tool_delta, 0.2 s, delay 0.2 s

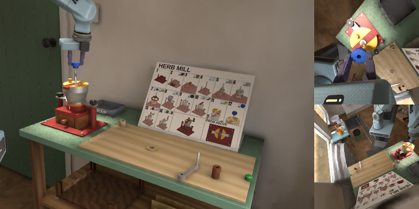R -291 164 1006, -15 96 22, 83 0 56, 34. Base. Camera 429, 2 30 95, 100 -7 0

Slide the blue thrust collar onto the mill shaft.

R502501525500500500466 B500500500
